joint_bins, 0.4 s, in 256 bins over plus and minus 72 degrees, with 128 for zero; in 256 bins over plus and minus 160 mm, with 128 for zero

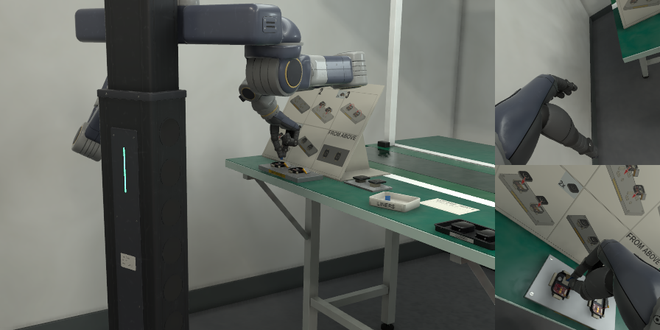R joints 2 88 -101 89 53 -94 113, 488 23 55, 0 0 -100, 91 -41 0, 0, tips 15 40 124, 17 51 125, 6 44 71, -10 40 63, -21 40 57. L joints 85 45 -42 115 56 -105 -7, 376 419 140, 0 0 -100, -100 0 0, 96, tips 15 12 123, 21 -106 124, 4 -106 125, -13 -107 122, -28 -104 102. Torso joints 457. Base. Camera -1082 -975 411, 79 57 -21, 58 -81 0

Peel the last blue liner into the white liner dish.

129 130 131 129 130 125 126 0 128 128 128 128 127 128 128 128 126 128 128 126 128 128 126 128 128 128 128 128 128 128 255 128 128 128 128 128 128 128 128 128 128 128 128 128 128 128 128 128 128 128
